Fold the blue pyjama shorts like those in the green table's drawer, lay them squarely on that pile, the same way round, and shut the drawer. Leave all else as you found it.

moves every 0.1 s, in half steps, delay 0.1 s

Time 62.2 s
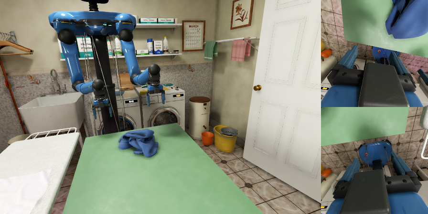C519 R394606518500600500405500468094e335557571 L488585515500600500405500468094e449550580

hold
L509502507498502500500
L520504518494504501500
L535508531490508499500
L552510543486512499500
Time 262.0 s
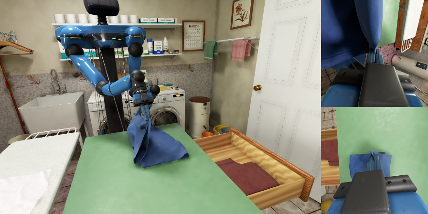C519 R480578432521582447407500464003e407553509 L452605517441570461423436500006e441582603

R474498497 L476498498 B503511502
R472500497 L474498497498502500500 B503512502
R467500495500502500500 L469500495 B503512502
R465500495 L470500497 B504513502
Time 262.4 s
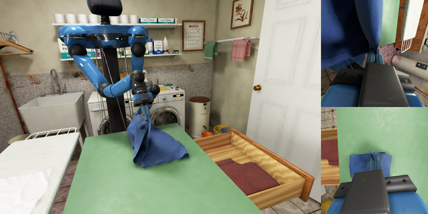C519 R480578432522582447407500463003e409556510 L452605517441570460423436500006e446581607

R465500493 L470498497 B504514503
R467500493 L470498497500502500500 B504515503
R465500495 L467500495 B503515502
R463498496500502500500 L465500495 B503515502
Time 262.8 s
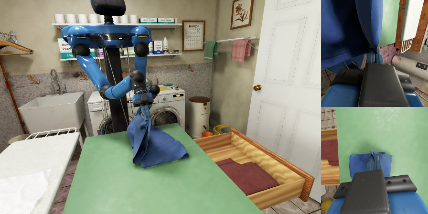C519 R480578432522582447407500463003e411560511 L452605517441571460423436500006e455581612

R461498496 L466498497 B504515503
R459498494 L464498498 B505516503
R461502492 L463500496500502500500 B504516503
R463500494500502502500 L465500495 B504516503
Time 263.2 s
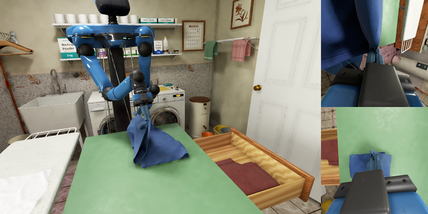C519 R480578432522582447407501463003e414563512 L451605517442571460423436500006e465580616

R461500496 L465498495 B504516503
R461498494 L463498496500502502500 B504516503
R459498494 L463498496 B504516503
R459500494500502500500 L463498496 B504516503
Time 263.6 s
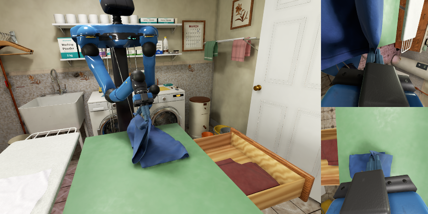C519 R480578432521582447407500463003e418566513 L452605517441570460423436500006e477580618

R461500494 L465500495 B504516503
R463500494 L467500495500502500500 B504516502
R463498496 L466498497 B504516502
R463498496500502500500 L466498497 B504515503
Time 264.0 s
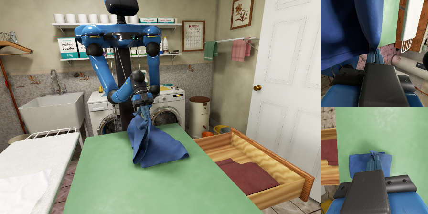C519 R480578432521582447407500463003e421569515 L452605517441571460423436500006e488581618

R465500495 L468498497 B504514503
R465500493 L470500497500502500500 B504514502
R467500493 L469500495 B503513502
R469500495 L471500495 B503512502
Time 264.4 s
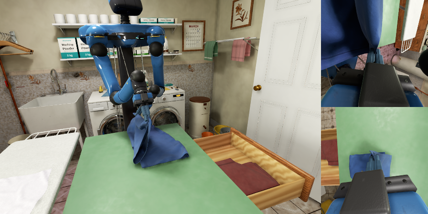C519 R480578432521582447407500463003e424571516 L452605517441571461423436500006e497581617

R470498497 L474498497 B503512502
R472498497498502500500 L476498498 B503512502
R476498496 L478498498 B503511502
R478500496 L478498498498502500500 B503510502
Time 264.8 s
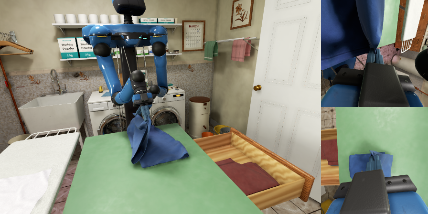C519 R480578432521582447407500464003e426572517 L452605517441571460423436500006e503582616

R478500496 L480500498 B502509502
R480498496 L482500498 B502508502
R482498498 L482500500 B502507501
R484500500 L486500499 B501506501
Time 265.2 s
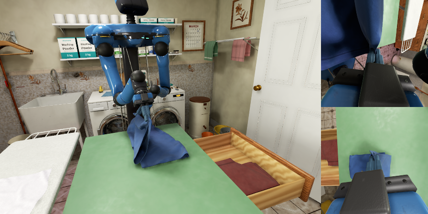C519 R481578431521582446407500463003e429573517 L452605516441570460423436500006e509582614

R486500499 L488500499 B501505501
R490498499500502500500 L490498499 B501504501
R492498499 L494498499 B501503500
R494500499 L496500498 B501502500
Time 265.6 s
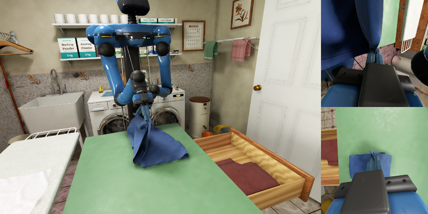C519 R481578432521582446407500464003e430573518 L452605517441570460423436500006e511582614

L496500500
hold
R500498500
hold
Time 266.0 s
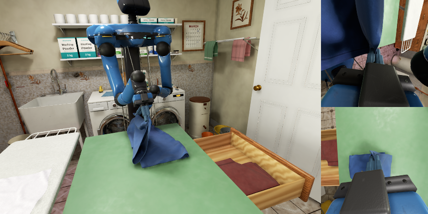C519 R480578431521582446407500464003e430574518 L452605516441570460423436500006e512582614

hold
hold
hold
hold
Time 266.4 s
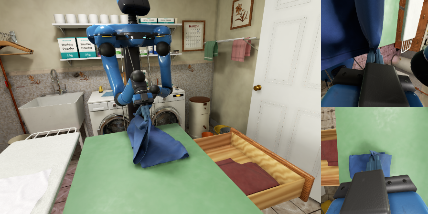C519 R480578431521582446407500464003e430573518 L452605517441570460423436500006e512582614

hold
hold
hold
hold
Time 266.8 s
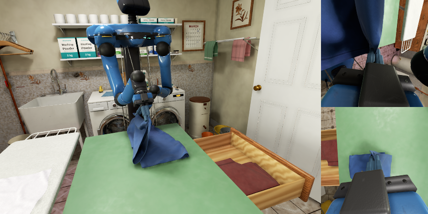C519 R480578431521582446407500464003e430573518 L452605516441570460423436500006e512582614

hold
hold
hold
hold
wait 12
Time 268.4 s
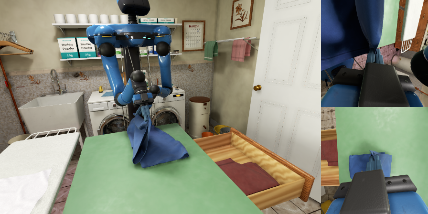C519 R480578431521582446407500464003e430573518 L452605516441570460423436500006e512582614

hold
hold
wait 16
R504500500500502502500 L502500502
R508502499501502506500 L502500504502500500500
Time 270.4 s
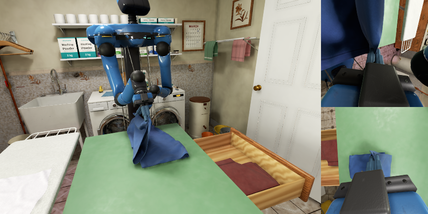C519 R481578431520582446407499465003e430573518 L452606517441570460423436500006e512582614

R514506497503504510500 L505502506504498502500
R516508496503506512500 L507502507506498501500
R518506496503506514500 L509502507506498501500
R518506496503506514500 L509502507506498501500
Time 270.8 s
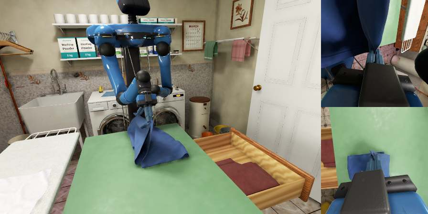C519 R484580431510585448406492468003e435570515 L453606518441571462424435497006e511582614

R518504496503506512500 L507502507
R516506496503506512500 L507504507504500502500
R518506496503506512500 L507504509506498501500
R518504496503506512500 L507502509506498501500
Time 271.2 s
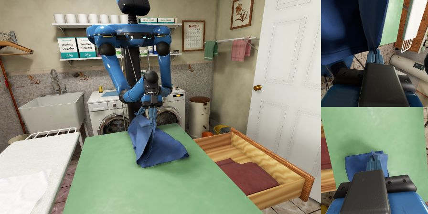C519 R487581430501587450405485472003e439568513 L455607519441572463424435494006e511582615

R514502497501504510500 L507502505504500502500
R510502499501502508500 L504502504504500502500
hold
hold
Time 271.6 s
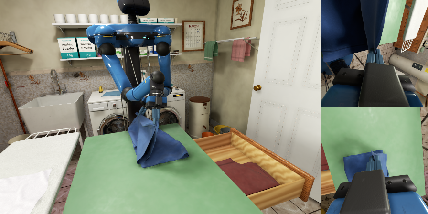C519 R490582429493587452406478474003e444564511 L456607520440572465425434491006e510582616

hold
hold
hold
L500500502
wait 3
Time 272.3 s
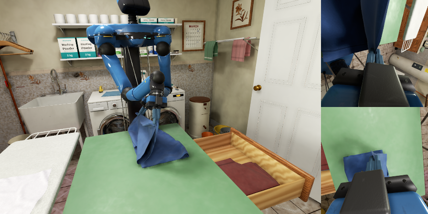C519 R490582429493587452406479474003e444564511 L456607520441573465425434491006e510582616

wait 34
R510504501498502504500 L504502502500500502500
R518510504495504507500 L508504503500500504500
R529516509493506509500 L515508505501500508500
R535524513491508511500 L519510506503502512500
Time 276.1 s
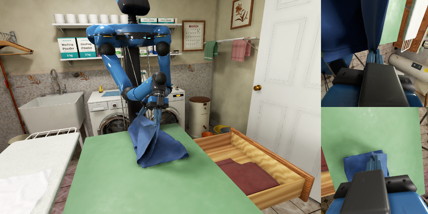C519 R492583430491586451406476476003e446563512 L457608520440572465426433491006e510582617

R535526511491510513500 L521512506503502512500
R533526511491510513500 L519514506501500512500
R533528509491508513500 L517514504501500512500
R533530509491508513500 L517514504503500512500
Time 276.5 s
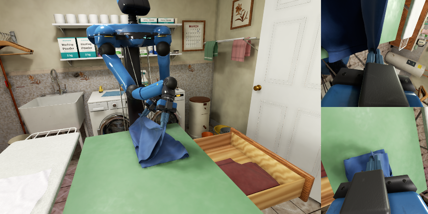C519 R499589432479582447407466484003e452560514 L461610521433566467432427490006e507581620

R531532509491510511500 L517516504503500510500
R529532507491512509500 L517518504501498510500
R529534505491510509500 L517518504501498512500
R527534505491510511500 L517520504501498512500
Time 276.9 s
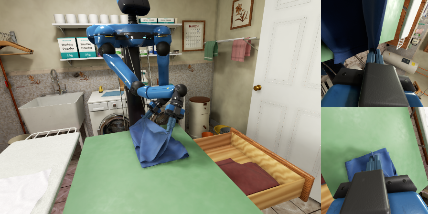C519 R506597434467576444410457494003e461554514 L465614522428561467439422489006e504581621

R522528504493508509500 L513516505501498508500
R514520503494504505500 L508512503501498506500
R506510503498502502500
R500502502
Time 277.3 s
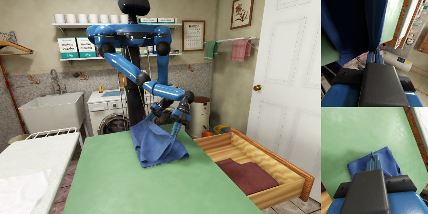C519 R511603435459570442413451502003e471539511 L468618523424556466445417488006e501580622

hold
hold
hold
hold
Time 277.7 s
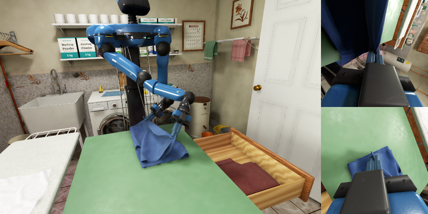C519 R511603435459570442413451502003e471539511 L468618523424556466445418488006e501580622

hold
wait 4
R500498500e496514502 Le500506500
Re492528505 L500498502e500516500
Re492538505 Le500524500
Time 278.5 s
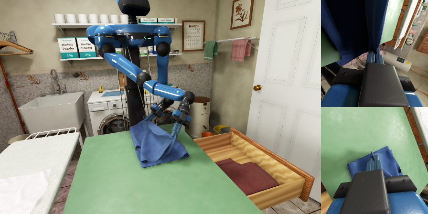C519 R511603435459570442413451502003e470542511 L468618523424556466445418487006e501582622

R500496498e492544505 Le500530500
Re492546505 Le500534498
Re494546505 Le502538498
Re496544502 Le502538496
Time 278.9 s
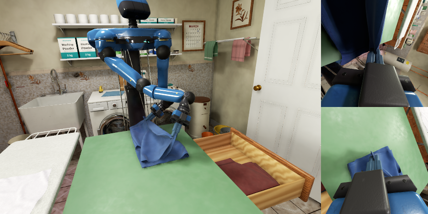C519 R511603435459570442413451502003e469550512 L468618523424556466445418487006e501587622

Re498540502 Le502538496
Re500534500 L498500500e501534494
R500500500e500526500 Le501528494
Re500518500 Le500520496
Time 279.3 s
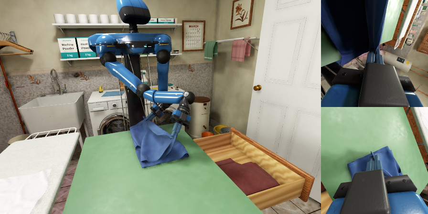C519 R511603435459570442413451502003e468561513 L468618523424556466445418487006e501597621

R500500500 L500500502
hold
hold
hold
hold
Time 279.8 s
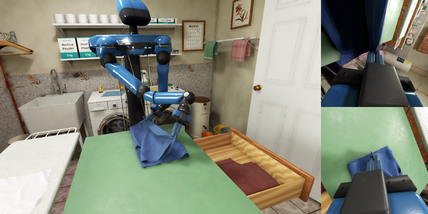C519 R511603435459570442413451502003e468562513 L468618523424556466445418487006e501598621

hold
R502510502498500498500 L500506500502500500500
R506524503498498496500 L502512502502500498500
R510538503495496492500 L504516502502500498500
R515548505493496491500 L506522501504500498500
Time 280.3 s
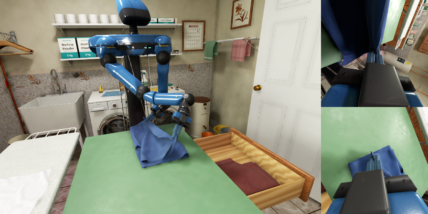C519 R512608435461570440412453502003e468563514 L468620523425557467444418486006e501598621

R517554506493496491500 L506524501506500495500
R517554506495494490500 L506524501504498496500
R517552506495494490500 L508524501504498498500
R515550505495496492500 L508524501504498498500
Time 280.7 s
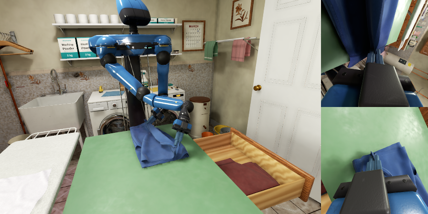C519 R516619437468570436409459501003e467565515 L470625523427560468442420484006e501598621

R512540503495496492500 L504518500504500498500
R508528503497496494500 L502514500504500498500
R504516502 L502506500
hold
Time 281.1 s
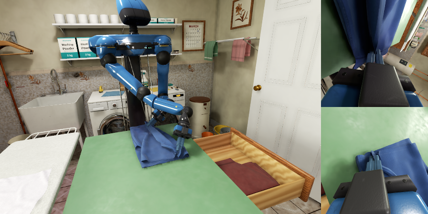C519 R518627437472570434407463500003e468565516 L471629523428562469441421481006e501598620

hold
hold
R500498500498500500511 L500498500500500500510
R500496500498500500517 L500494500500500500514
R500496500 L500492500
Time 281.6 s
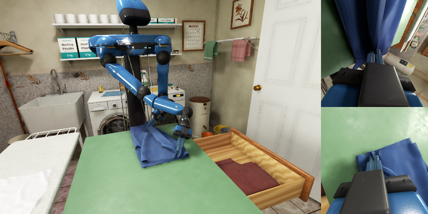C519 R518627437472569433407463500003e468564516 L471629523428562469441421481006e501598620

R500496500500500498523 L498492500500500500520
R498494500 L498494500
R498494500 L500494500
R500496500 L500492500
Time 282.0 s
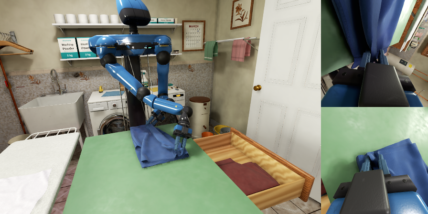C519 R518626437473569433407464500026e467566516 L471627523428562469441422481026e501598620

R500496500 L500492500
hold
hold
hold
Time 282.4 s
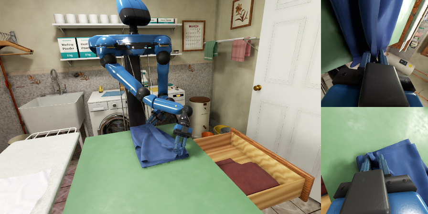C519 R518625437473569433407463500026e467566516 L471626523428562469441421481026e501598620

R511490511 L513494505
R522478520500500502504 L529486509498500500504
R529464527 L542480514
R525458528502500500509 L548478515500500498509
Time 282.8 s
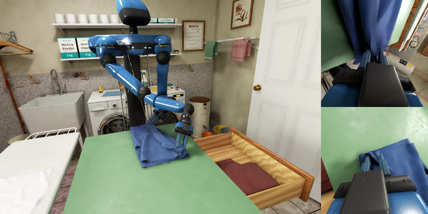C519 R521622440472569433407463500028e469565517 L475624524428561468441421482026e499598620

R506458520506498495500 L547476509499500490500
R485460512509494493505 L542478502500500480505
R464462501511492493500 L543480490499500474500
R447462495509492491505 L544480480499500472505
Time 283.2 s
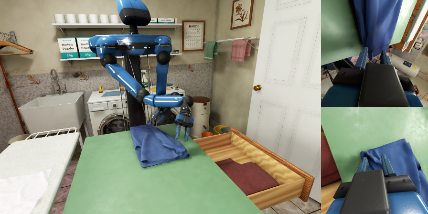C519 R520612444478574437406467494040e463573521 L487618525436570468432429482040e496599616

R437464490509492491500 L543480472499500472500
R435466488511492491505 L539480468499500472505
R435472488511492491500 L535482468499500472500
R435480488509492491504 L531484469499500474500
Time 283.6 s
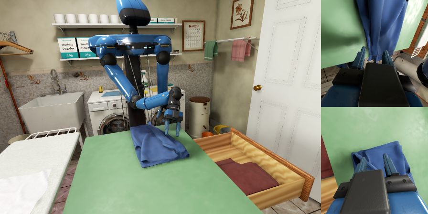C519 R508605442487580441404475486050e454580521 L495615520450580467420443483050e500601609

R437484490511494493500 L525486469500498478500
R439486490513496493503 L523486470498496480504
R441490492513496493500 L521486470498496482500
R441492492511496493504 L519486470498496484500
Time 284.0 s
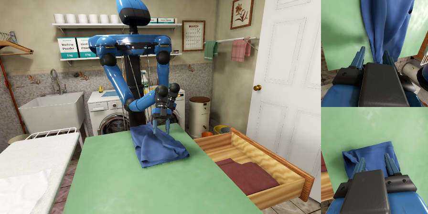C519 R492601440497586449404483478057e442586519 L501611512467588466411459481054e504602598

R441492490512496495500 L519486472498494482500
R439490490514494495503 L519488472498494482504
R437492492513494493500 L517488470498496484500
R437494490513496493504 L517488470498496484500
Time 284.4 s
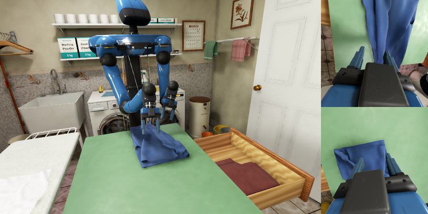C519 R479599438503591458404491473064e435588516 L506608505479591464407470478058e506602590

R437496488513496493500 L517490470498496482500
R439498490511496493500 L515492470500496482500
R449498491510496495500 L512494477501496486500
R463500494508498497500 L508494483499496492503
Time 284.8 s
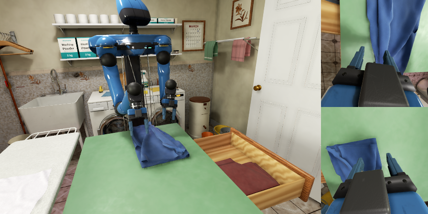C519 R466599436510594466405499469068e428589513 L509607499492593463405482475058e506601584

R482498498 L505496491498498496500
R494498501500500500503
hold
R500500500
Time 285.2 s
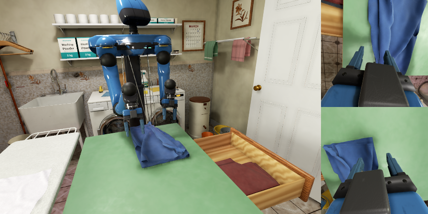C519 R463599435510594468405500469068e427589512 L510606498494592462405483475061e506601583

hold
R500500500500500500503
hold
hold
hold
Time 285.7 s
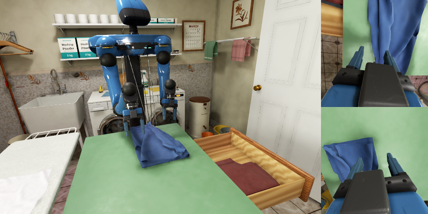C519 R463599435510594468405500469071e427589512 L510606498494592462405483475061e506601583

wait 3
R500494502 L500496500
R500484502e502486498 L500484500e500486498
R500470500e500468498 L500468500e500470498
R500456500e502458498 L500456500e500460498
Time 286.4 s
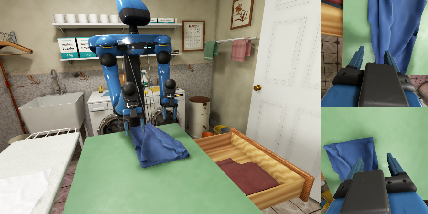C519 R463596435510594468405500469071e427586512 L510604498494592462405483475061e506598582

R500446500e503454494 L498448502e501458492
R500452502e502458496 L498452502e499460494
R500462500e500462500 L500460500e500460498
R500462500e500460500 L502462500e500460500
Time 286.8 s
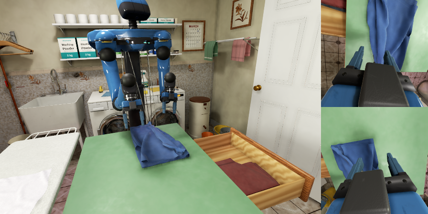C519 R463586435510594468405500469071e427576512 L509593498494592462405483475061e506589581

R500460500e500460500 L500462500e500460500
R500462500e500460500 L500462500e500460500
R500462500e500460500 L500462500e500460500
R500468502e498462504 L500468500e499460506
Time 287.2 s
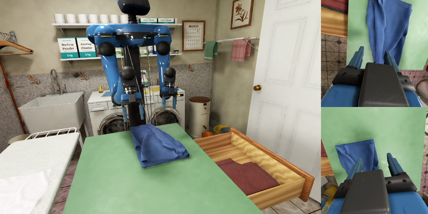C519 R463577435510594468405500469071e427567512 L510584498494592462405483475061e506580581

R500482502e497474506 L500482500e499472508
hold
hold
hold
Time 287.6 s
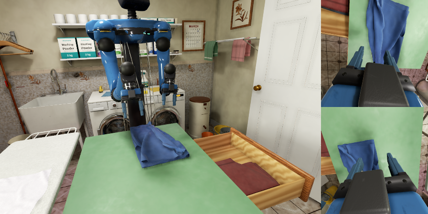C519 R463574436510594468405500469071e427564512 L510581498494592462405483475061e506576583

R500498498
hold
L496500498502504498500
L491504495504510498504
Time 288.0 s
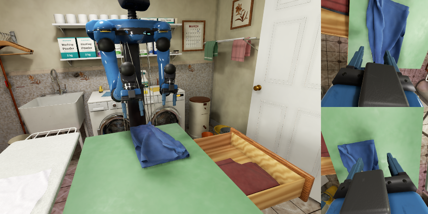C519 R463574435510594468405500469071e427564512 L510581498494592462405483475061e506576582

L487510491506516495500
L485516485505522493507
L482518482507526493500
L480518482507528493509
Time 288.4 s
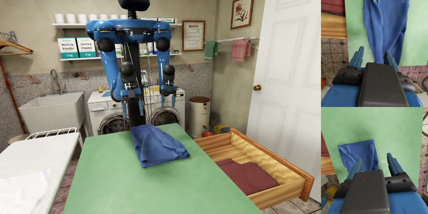C519 R463574435510594468405500469071e427564512 L507584495493594467401488488067e506576578

L482520484507528493500
L483520486508528495503
L483520486508528495500
L483522486507526493500
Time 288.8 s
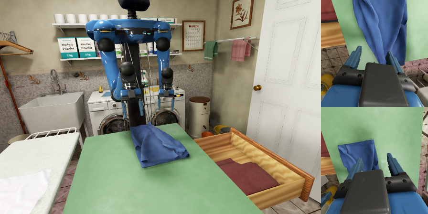C519 R463574435510594468405500469071e427564512 L502589491491596475401493509074e505575573

L483524486507526493500
L483524486507528493506
L483524486507528493500
L483524486507528493500
